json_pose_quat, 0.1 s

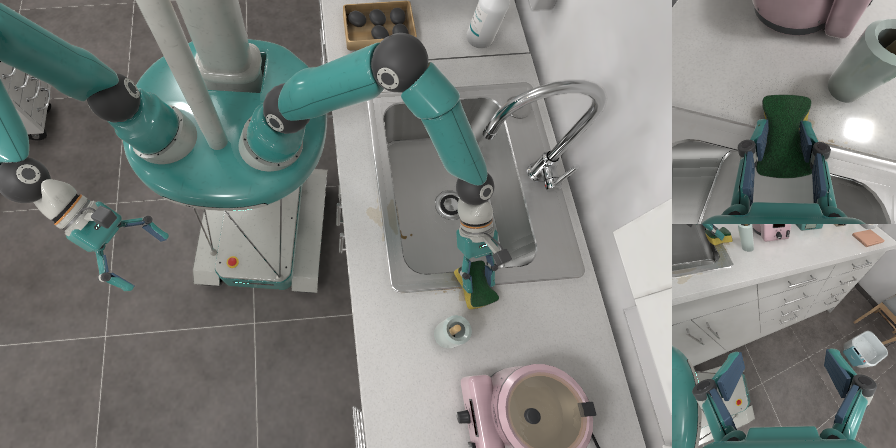R 453 -6 1125, 35 67 -65, 93 -31 18, 96. L 397 645 940, 63 23 -74, 36 -93 1, 40. Camera 646 341 1920, -35 -2 -94, -7 100 1
{"right": {"position": [0.453, -0.006, 1.125], "rotation": [0.172, -0.713, -0.563, -0.381], "gripper": 0.096}, "left": {"position": [0.397, 0.645, 0.940], "rotation": [0.062, -0.918, -0.170, -0.352], "gripper": 0.040}}

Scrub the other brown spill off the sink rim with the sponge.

{"right": {"position": [0.453, -0.005, 1.125], "rotation": [0.172, -0.713, -0.564, -0.381]}, "left": {"position": [0.390, 0.671, 0.936], "rotation": [0.071, -0.915, -0.194, -0.346], "gripper": 0.038}}
